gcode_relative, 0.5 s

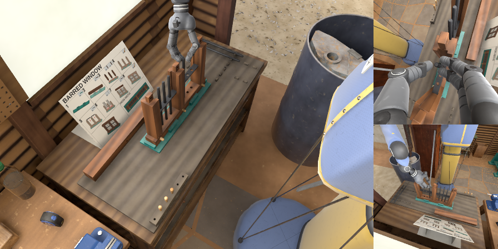R 738 -256 332, -28 47 -84, 96 12 -25, 13, tips 0 -19 176, 15 18 178, -15 16 177. Base. Camera 345 605 1239, 22 -51 -83, -91 -41 0

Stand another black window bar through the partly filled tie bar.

G91 G1 X-64.1 Y-49.5 Z23.2 A-1.0 B-17.7 C4.8 S13.5
